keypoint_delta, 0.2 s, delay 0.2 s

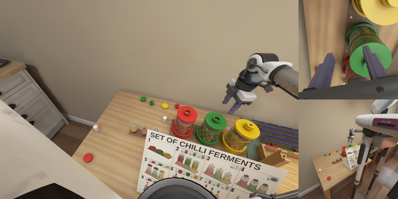R 364 455 387, -6 100 0, 4 0 -100, 49. Base. Camera 670, 0 73 69, 100 0 0

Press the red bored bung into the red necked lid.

R417541581493499497529500503 B500500500
